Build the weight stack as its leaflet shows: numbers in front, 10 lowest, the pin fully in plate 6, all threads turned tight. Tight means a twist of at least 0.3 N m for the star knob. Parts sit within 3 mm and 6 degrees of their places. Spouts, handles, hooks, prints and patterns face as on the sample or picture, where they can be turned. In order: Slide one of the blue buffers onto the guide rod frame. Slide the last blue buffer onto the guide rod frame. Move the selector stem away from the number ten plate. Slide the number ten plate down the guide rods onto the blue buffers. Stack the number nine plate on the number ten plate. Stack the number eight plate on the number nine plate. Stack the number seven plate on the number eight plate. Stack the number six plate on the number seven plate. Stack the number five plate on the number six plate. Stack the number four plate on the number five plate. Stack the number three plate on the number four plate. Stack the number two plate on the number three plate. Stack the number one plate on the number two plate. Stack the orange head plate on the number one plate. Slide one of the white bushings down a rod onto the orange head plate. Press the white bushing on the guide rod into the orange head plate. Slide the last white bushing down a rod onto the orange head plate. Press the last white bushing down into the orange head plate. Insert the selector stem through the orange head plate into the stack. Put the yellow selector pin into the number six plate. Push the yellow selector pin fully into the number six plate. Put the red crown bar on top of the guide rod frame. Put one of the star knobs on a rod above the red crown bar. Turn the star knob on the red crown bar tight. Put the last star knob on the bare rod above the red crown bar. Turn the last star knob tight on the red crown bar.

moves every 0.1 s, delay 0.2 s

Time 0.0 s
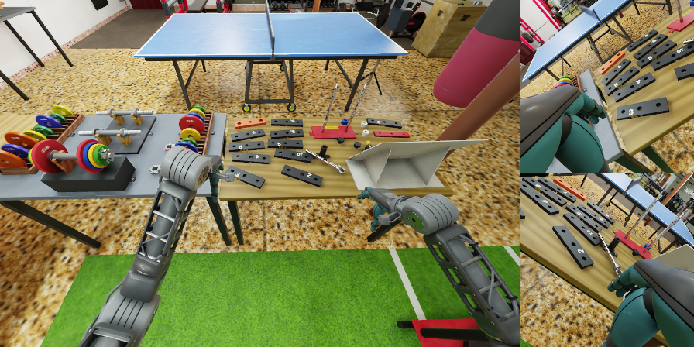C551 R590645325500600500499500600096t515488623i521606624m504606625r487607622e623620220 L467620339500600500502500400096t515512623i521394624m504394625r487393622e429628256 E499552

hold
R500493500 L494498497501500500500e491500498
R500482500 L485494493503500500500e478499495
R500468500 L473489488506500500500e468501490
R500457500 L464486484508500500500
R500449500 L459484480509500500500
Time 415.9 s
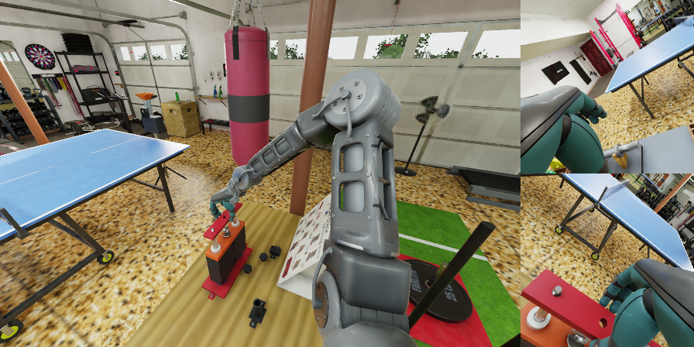C530 R467622387502600502410501543043t515516624i524573626m506574625r490542556e546515339 L407606151461592504592539491096t515512623i521394624m504394625r487393622e512595084 E415530

R500495500t500497500i499504500m500505500r500499505
R500484500500499500500r500499504
R504474502500496500500t500494500i500507500m500507500
R510472504500491500500
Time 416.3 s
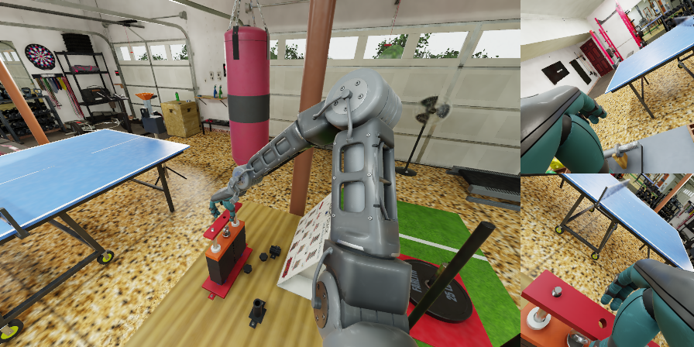C530 R467621386502600502410501543052t515513625i523580626m507580625r490541564e546515338 L407606151461592504592539491096t515512623i521394624m504394625r487393622e512595084 E415530

R517478505500485500500
R520489505500482500500
R521497505499480500500
R520500505499480500500
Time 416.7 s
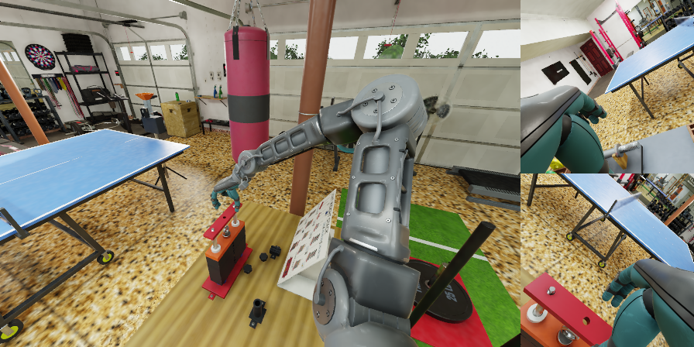C530 R472611388501600503404501529061t515509625i524585626m507585625r490540566e558517337 L407606151461592504592539491096t515512623i521394624m504394625r487393622e512595084 E415530

R521500506499480500500
R521501505500480500500
R521501505500480500500
R521500505499480500500e514525508
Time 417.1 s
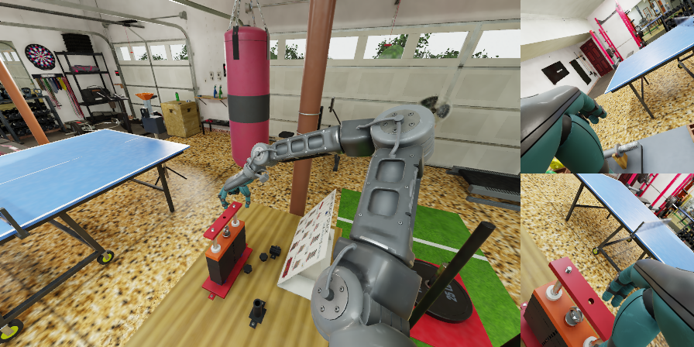C530 R480611390501600502400500501062t515509625i524585626m507585625r490540566e572530343 L407606151461592504592539491096t515512623i521394624m504394625r487393622e512595084 E415530

R521500506499480500500e510523508
R521500506500480500500e506519507
R520500505500480499500e502515507
R521500505499481499500
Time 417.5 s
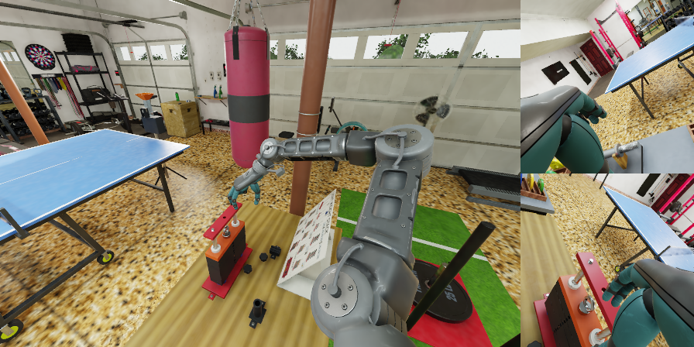C530 R489611392499600501404500473062t515509625i524585626m507585625r490540566e578541346 L407606151461592504592539491096t515512623i521394624m504394625r487393622e512595084 E415530

R521503506499481499500
R521509506500480500500
R520520505500481500500
R518535504500483499500
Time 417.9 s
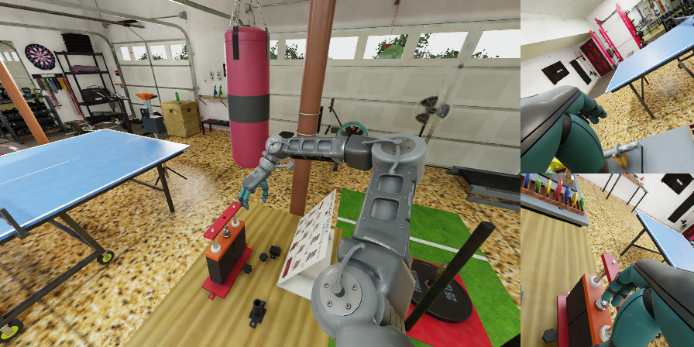C530 R498612394500600500415500448062t515509625i524585626m507585625r490540566e579546348 L407606151461592504592539491096t515512623i521394624m504394625r487393622e512595084 E415530

R514548504500486499500
R509554502500490499500
R505556501500495500500e491520512
R502557500
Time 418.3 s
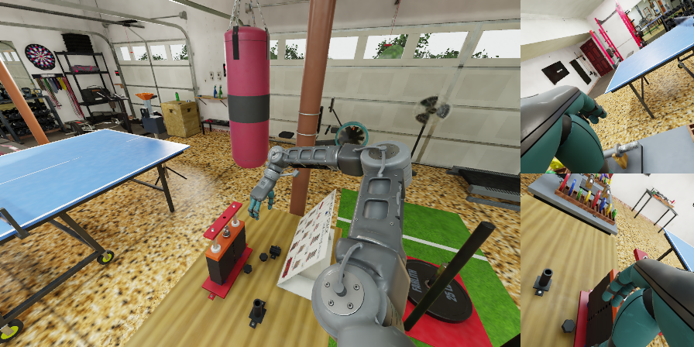C530 R504627396500600500429500429062t515509625i524585626m507585625r490540566e576552352 L407606151461592504592539491096t515512623i521394624m504394625r487393622e512595084 E415530

R500558500
R500557500
R500556500
R500554500
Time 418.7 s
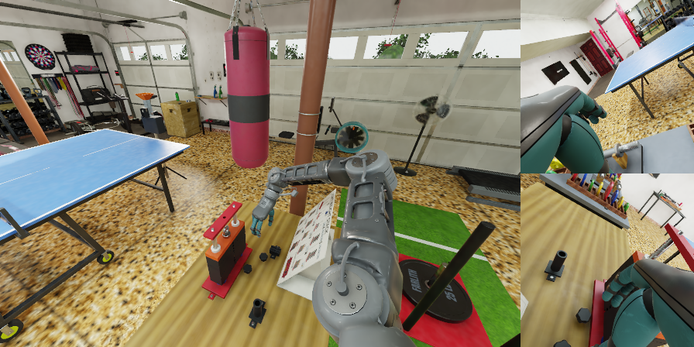C530 R505650396500600500431500428062t515509625i524585626m507585625r490540566e572560357 L407606151461592504592539491096t515512623i521394624m504394625r487393622e512595084 E415530

R500548500e483521510
R500536500
R500523500
R500511500
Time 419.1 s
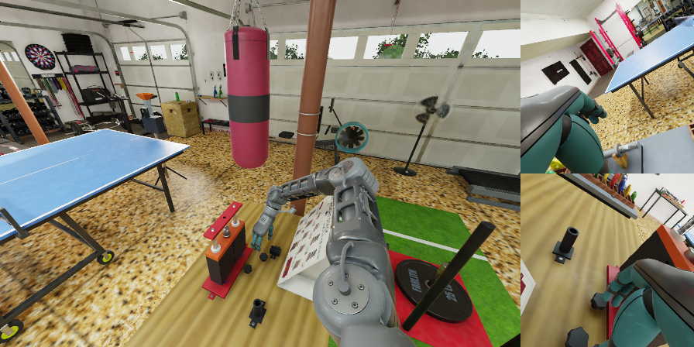C530 R505671396500600500431500428062t515509625i524585626m507585625r490540566e564568362 L407606151461592504592539491096t515512623i521394624m504394625r487393622e512595084 E415530

hold
hold
hold
hold
hold
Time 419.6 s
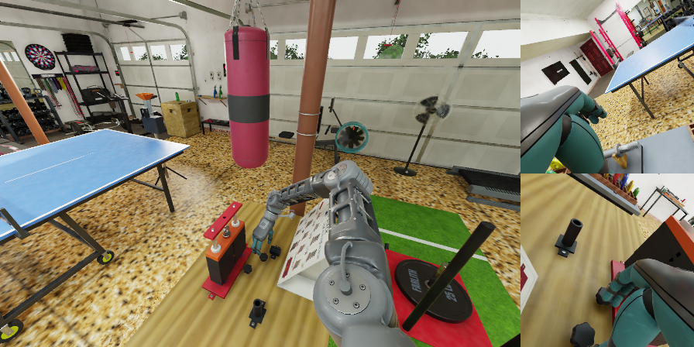C530 R505676396500600500431500428062t515509625i524585626m507585625r490540566e562570363 L407606151461592504592539491096t515512623i521394624m504394625r487393622e512595084 E415530

R500499499
hold
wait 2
R500513500t500502500i500501500m500499500
R500525501t500507500i500499500m500497500
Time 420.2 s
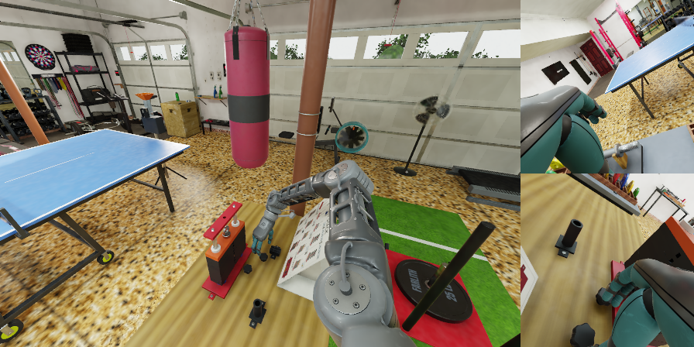C530 R505675395500600500431500428062t515509625i524585626m507585625r490540566e562570363 L407606151461592504592539491096t515512623i521394624m504394625r487393622e512595084 E415530

R499530500t500504500i500497500m500496500
R499528501500499499500
R500524500i500496500
R500519500500500500500t500505499i500499499m500497499
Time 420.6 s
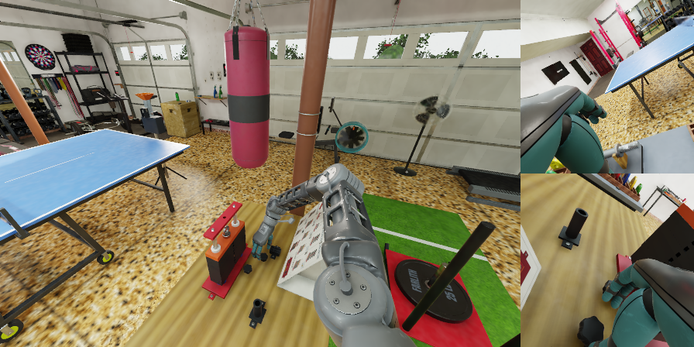C530 R505684396500600500431500428055t515513625i524584626m507582625r490540566e557574365 L407606151461592504592539491096t515512623i521394624m504394625r487393622e512595084 E415530

R501512500t500499500i500498500m500499500
R501506500t500499500
R500502500
Rt500499500
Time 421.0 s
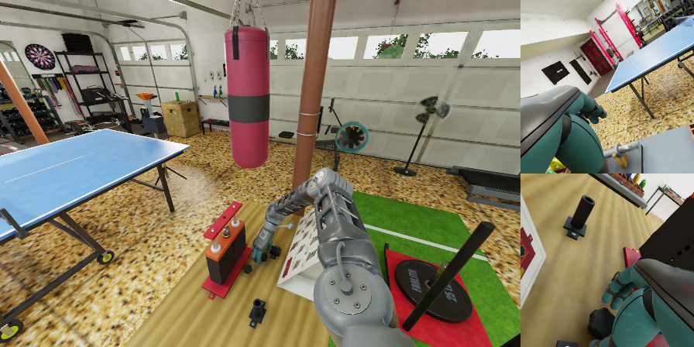C530 R505691396500600500431500427050t515516624i524581625m506580625r490540566e551577366 L407606151461592504592539491096t515512623i521394624m504394625r487393622e512595084 E415530

hold
Rt500505500i500495500m500495500
hold
Ri500494500m500495500
Rt500504500i500494500m500495500
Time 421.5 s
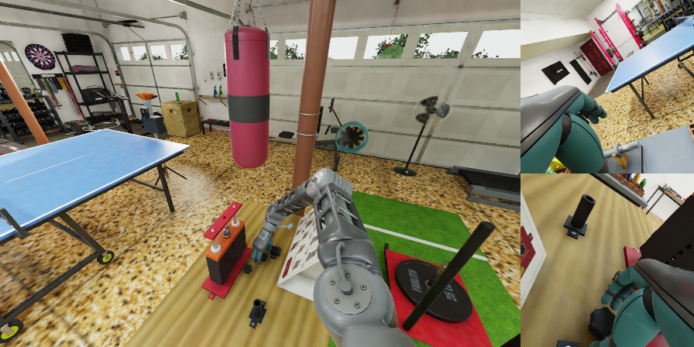C530 R505692396500600500431500427051t515514624i524579626m507580625r490540566e551578366 L407606151461592504592539491096t515512623i521394624m504394625r487393622e512595084 E415530

Rt500504500i500493500m500495500
Rt500504500i500493500m500495500
Rt500499500i500498499m500495500
Rm500495500
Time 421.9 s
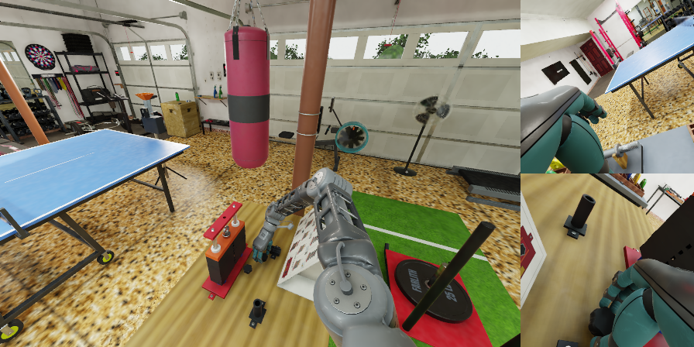C530 R505692396500600500431500427037t515520625i524571626m506572625r490540566e551578366 L407606151461592504592539491096t515512623i521394624m504394625r487393622e512595084 E415530

Rt500504499i500496499m500499499
Rt501513498i499493499m500498499r500500499
Rt501516497i499492499m500497498r500500497
Rm500495499
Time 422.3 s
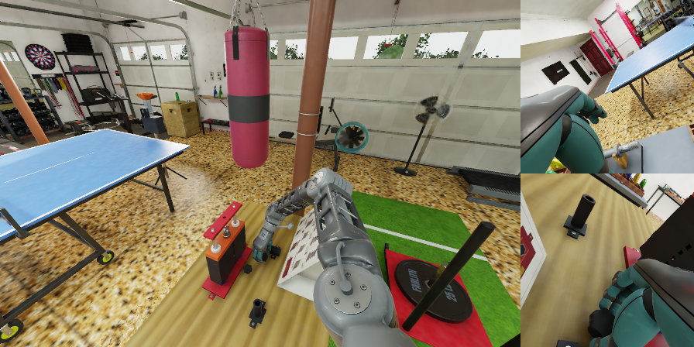C530 R505692396500600500431500427036t515518624i524569625m506569625r490540566e551578366 L407606151461592504592539491096t515512623i521394624m504394625r487393622e512595084 E415530

Ri499491498m500495498r500500497
Rr500500497
Rm499494498
Rt502514498r500500497
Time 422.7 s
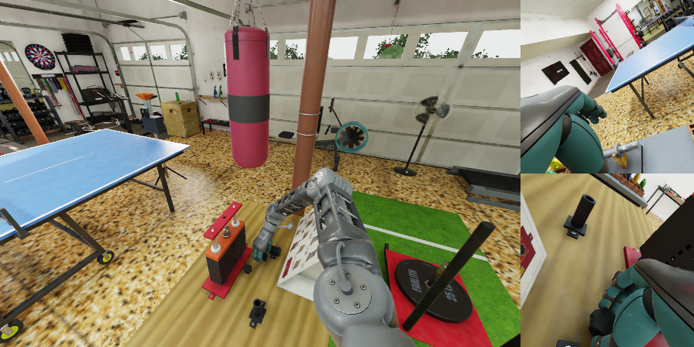C530 R505692396500600500431500427034t515521624i524569626m507570625r490540562e551578366 L407606151461592504592539491096t515512623i521394624m504394625r487393622e512595084 E415530

hold
R500498500t502515497i499490497r500501497
R500489500i499490498
R500477500t502516497
R501462501500499500500r500501499e527485493
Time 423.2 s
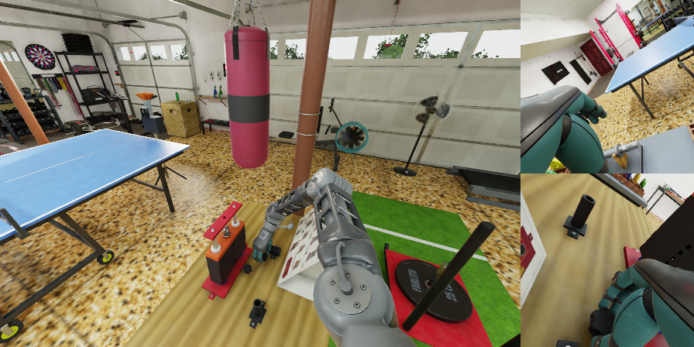C530 R505692396500600500431500427033t515520624i524569626m506569625r490540559e551577366 L407606151461592504592539491096t515512623i521394624m504394625r487393622e512595084 E415530

R501452501m500494498e530482491
R500446500500497500500t502517496i498489497r499501499e527479490
R500445500499496500500t502518496m500493498r499501499e522480490
R499444500499495500500e519482490
